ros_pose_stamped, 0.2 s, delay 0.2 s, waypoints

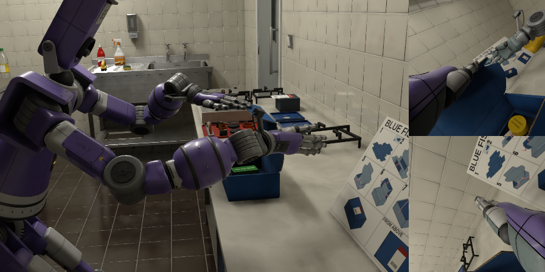R 735 -172 1095, 26 96 12, 91 -21 -36, 29, tips 56 104 74, 27 143 97, 5 153 102, -18 145 97. L 583 29 1057, 41 -29 -86, -72 48 -50, 26, tips 55 -104 74, 26 -141 101, 3 -149 107, -19 -139 103. Base. Camera 419 -1331 1420, 7 96 -28, 100 -8 -4
right_pose: {position: {x: 0.7352, y: -0.1718, z: 1.0955}, orientation: {x: -0.594, y: -0.296, z: -0.500, w: 0.556}}
right_gripper: {position: 0.0293}
right_thumb: {thumb_x: 0.0556, thumb_y: 0.1041, thumb_z: 0.0741}
right_index: {index_x: 0.0269, index_y: 0.1434, index_z: 0.0968}
right_middle: {middle_x: 0.0046, middle_y: 0.1534, middle_z: 0.1017}
right_ring: {ring_x: -0.0177, ring_y: 0.1446, ring_z: 0.0973}
left_pose: {position: {x: 0.5827, y: 0.0291, z: 1.0570}, orientation: {x: -0.452, y: 0.853, z: -0.233, w: 0.119}}
left_gripper: {position: 0.0264}
left_thumb: {thumb_x: 0.0553, thumb_y: -0.1036, thumb_z: 0.0744}
left_index: {index_x: 0.0263, index_y: -0.1406, index_z: 0.1006}
left_middle: {middle_x: 0.0033, middle_y: -0.1493, middle_z: 0.1066}
left_ring: {ring_x: -0.0189, ring_y: -0.1394, ring_z: 0.1029}
base: {forward: 0.0000, left: 0.0000, turn_left: 0.000}

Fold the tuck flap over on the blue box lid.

right_pose: {position: {x: 0.7355, y: -0.1724, z: 1.0950}, orientation: {x: -0.594, y: -0.296, z: -0.500, w: 0.556}}
right_gripper: {position: 0.0296}
right_thumb: {thumb_x: 0.0557, thumb_y: 0.1047, thumb_z: 0.0745}
right_index: {index_x: 0.0270, index_y: 0.1434, index_z: 0.0968}
right_middle: {middle_x: 0.0047, middle_y: 0.1534, middle_z: 0.1018}
right_ring: {ring_x: -0.0174, ring_y: 0.1439, ring_z: 0.0979}
left_pose: {position: {x: 0.5577, y: 0.0694, z: 1.0600}, orientation: {x: -0.497, y: 0.833, z: -0.235, w: 0.053}}
left_gripper: {position: 0.0258}
left_thumb: {thumb_x: 0.0557, thumb_y: -0.1040, thumb_z: 0.0746}
left_index: {index_x: 0.0268, index_y: -0.1431, index_z: 0.0972}
left_middle: {middle_x: 0.0044, middle_y: -0.1529, middle_z: 0.1026}
left_ring: {ring_x: -0.0179, ring_y: -0.1437, ring_z: 0.0986}
base: {forward: -0.0001, left: 0.0000, turn_left: 0.000}
